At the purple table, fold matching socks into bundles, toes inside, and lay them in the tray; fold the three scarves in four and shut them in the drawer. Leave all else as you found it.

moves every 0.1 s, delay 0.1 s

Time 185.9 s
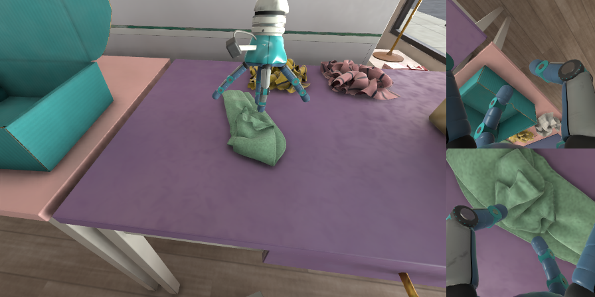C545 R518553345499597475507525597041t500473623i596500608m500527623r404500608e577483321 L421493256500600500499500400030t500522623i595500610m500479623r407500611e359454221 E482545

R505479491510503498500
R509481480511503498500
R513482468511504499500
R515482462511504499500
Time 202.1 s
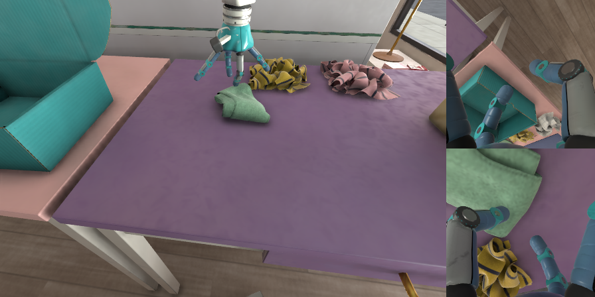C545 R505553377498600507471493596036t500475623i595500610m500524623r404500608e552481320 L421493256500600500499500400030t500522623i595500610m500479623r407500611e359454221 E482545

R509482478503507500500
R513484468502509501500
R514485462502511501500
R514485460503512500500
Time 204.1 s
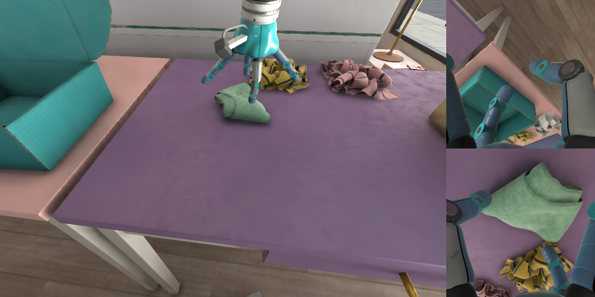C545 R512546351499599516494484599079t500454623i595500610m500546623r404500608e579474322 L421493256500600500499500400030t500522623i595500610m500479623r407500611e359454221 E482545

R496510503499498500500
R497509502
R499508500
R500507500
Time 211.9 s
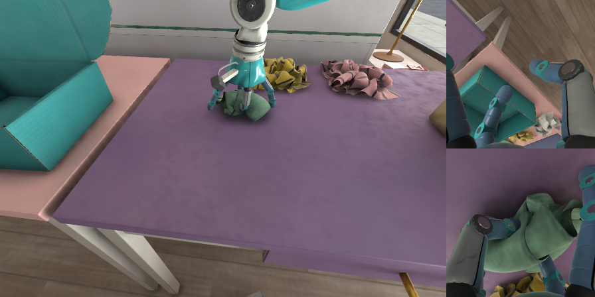C545 R509561355499599515492485599008t500493619i575500622m500514619r425500622e573482321 L421493256500600500499500400030t500522623i595500610m500479623r407500611e359454221 E482545

R501490499m500475483
R500489499
R501486499
R502483499
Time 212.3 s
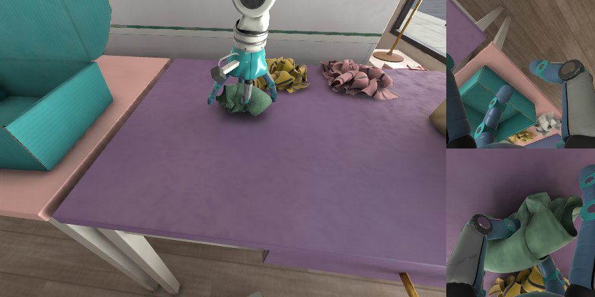C545 R509557355499599515492485599008t500492619i575500622m500514619r425500622e574480322 L421493256500600500499500400030t500522623i595500610m500479623r407500611e359454221 E482545

R502480497
R502478496
R503477496
R503477495
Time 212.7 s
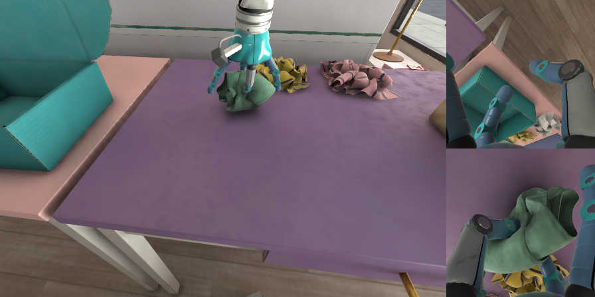C545 R510549354499599515492485599008t500492619i575500622m500514619r425500622e577476322 L421493256500600500499500400030t500522623i595500610m500479623r407500611e359454221 E482545

R503477495
R504477496500499500500
R508478494499498499500e509484500
R514478492499496499500
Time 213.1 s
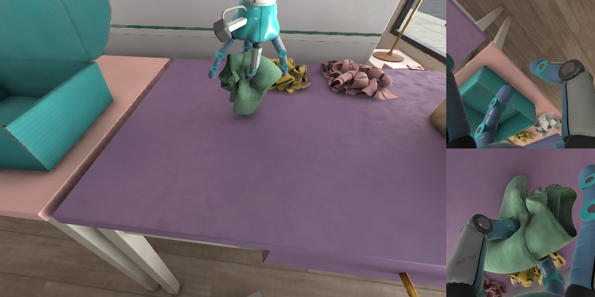C545 R512539352498599515491485598008t500492619i575500622m500514619r425500622e580471323 L421493256500600500499500400030t500522623i595500610m500479623r407500611e359454221 E482545

R522479489497494499500
R529481487496492499500
R532481486496490499500
R533481486495490499500
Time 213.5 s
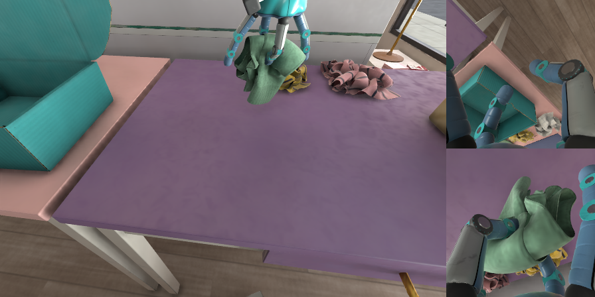C545 R521530348499599511482489598008t500492619i575500622m500514619r425500622e589464321 L421493256500600500499500400030t500522623i595500610m500479623r407500611e359454221 E482545

R532481486495490499500
R532481486495490499500
R532481486495490499500
R529482487496491499500
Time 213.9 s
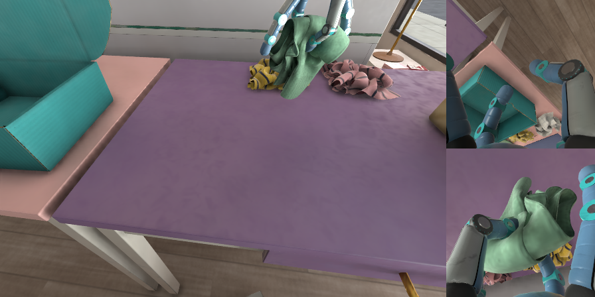C545 R535523342499600504467496594008t500492619i575500622m500514619r425500622e603458315 L421493256500600500499500400030t500522623i595500610m500479623r407500611e359454221 E482545

R518489491497495499500
hold
hold
hold
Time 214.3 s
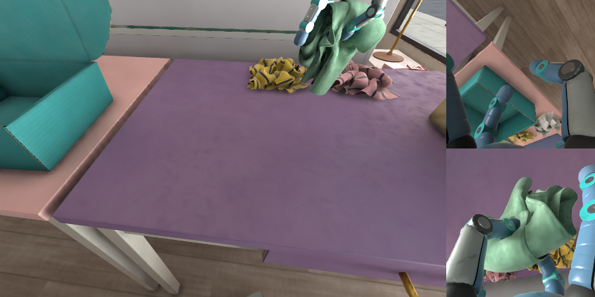C545 R543518338500600500460500591008t500492620i575500622m500514619r425500622e610455311 L421493256500600500499500400030t500522623i595500610m500479623r407500611e359454221 E482545

hold
hold
hold
hold
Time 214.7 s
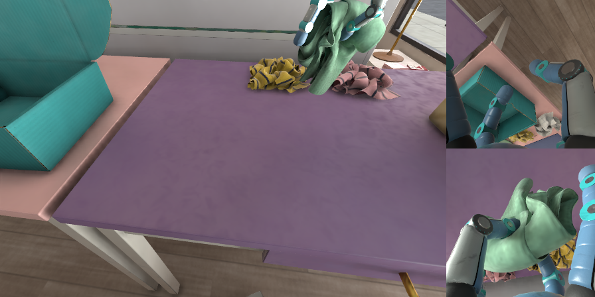C545 R543518338500600499460501592008t500492620i575500622m500514619r425500622e609455311 L421493256500600500499500400030t500522623i595500610m500479623r407500611e359454221 E482545

hold
hold
hold
E486493
E459479
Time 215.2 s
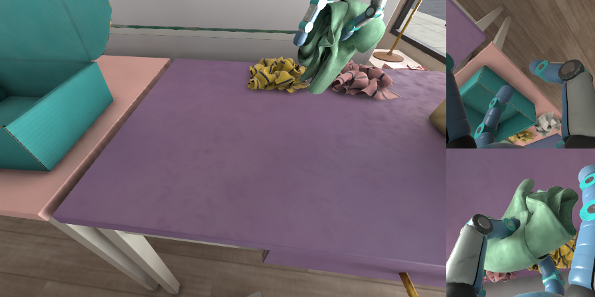C545 R543518338500600499460500591008t500492620i575500622m500514619r425500622e609455311 L421493256500600500499500400030t500522623i595500610m500479623r407500611e359454221 E482545

E426463
E399449
E386443
E391445
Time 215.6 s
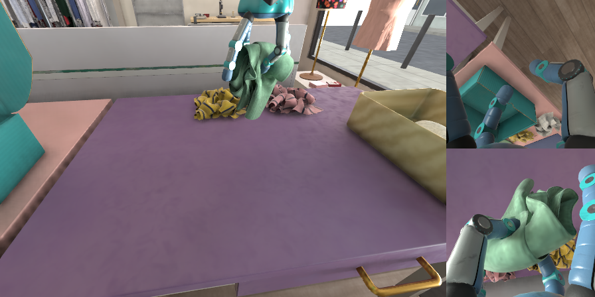C536 R507521345500600499433500574008t500492620i575500622m500514619r425500622e578458340 L417496228500600500531500405030t500522623i595500610m500479623r407500611e370457175 E463536

E413457
E448474
R501498500
hold
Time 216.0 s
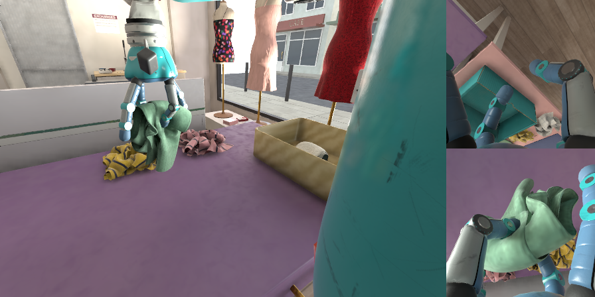C526 R466525339500600500411500546008t500492620i575500622m500514619r425500622e535462360 L423500198500600500562500421030t500522623i595500610m500479623r407500611e397461132 E443525

hold
hold
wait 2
R519495508500502500500
R537491516500505500500
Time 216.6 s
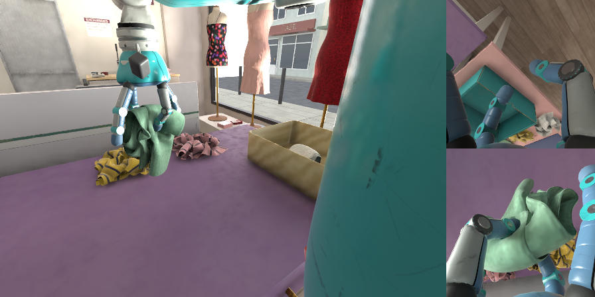C525 R465525338500600500410500544008t500492620i575500622m500514619r425500622e533462360 L423500197500600500563500422030t500522623i595500610m500479623r407500611e399461130 E442525

R545489518500506501500
R545489518500506500500
R543489518500506500500
R543490518500506500500
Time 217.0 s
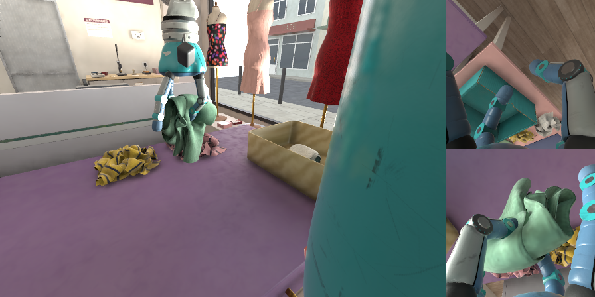C525 R482521346500600500415500552008t500492620i575500622m500514619r425500622e552456359 L423500197500600500563500422030t500522623i595500610m500479623r407500611e398461130 E442525

R543490518500506499500
R543489518500506499500
R543489518500506500500
R543490518500507500500
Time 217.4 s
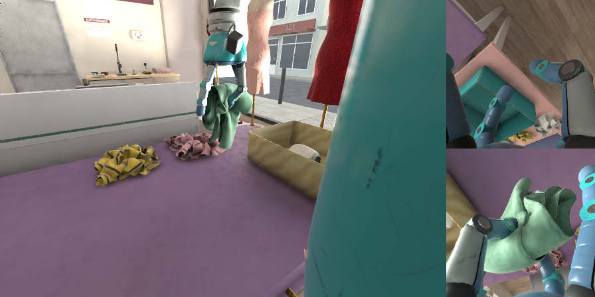C525 R501517354500600500420500560008t500492620i575500622m500514619r425500622e572449352 L423500197500600500563500422030t500522623i595500610m500479623r407500611e398461130 E442525

R542493515500507500500
R539495512500506500500
R537497509500506500500
R537499508500507500500e522492477
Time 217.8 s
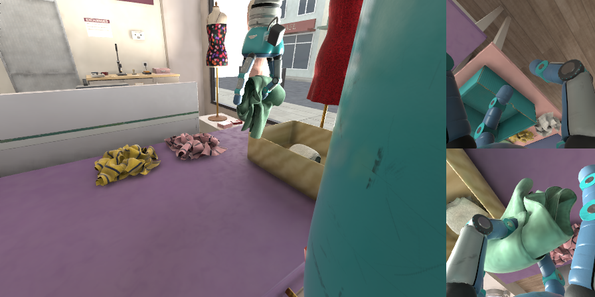C525 R519514361500600500426500567008t500492620i575500622m500514619r425500622e586441341 L423500197500600500563500422030t500522623i595500610m500479623r407500611e398461130 E442525

R537500508500506500500
R536500508500506500500
R537500507500507499500
R536500506500506499500
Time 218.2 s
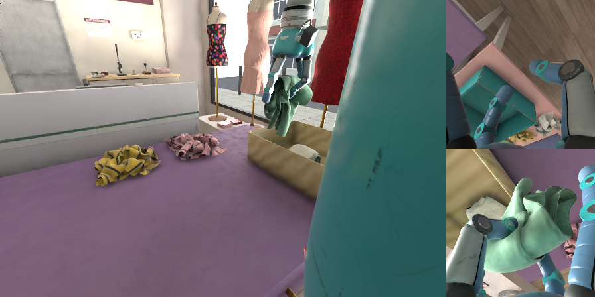C525 R536515365500600500433500574008t500492620i575500622m500514619r425500622e595438330 L423500197500600500563500422030t500522623i595500610m500479623r407500611e398462130 E442525

R536500507500506500500
R536500508500506500500
R535501507500506500500
R533503507500506500500
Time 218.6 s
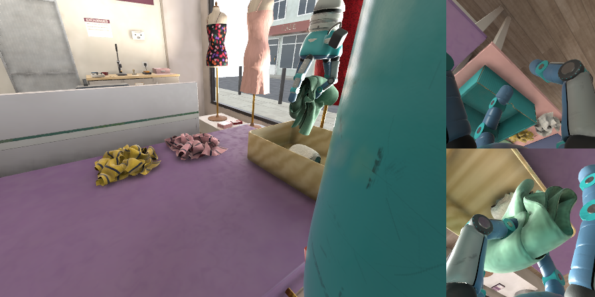C525 R552515368500600500440500580008t500492620i575500622m500514619r425500622e600435322 L423500197500600500563500422030t500522623i595500610m500479623r407500611e398462130 E442525

R526510506
R518517505
R515520505
R514521504
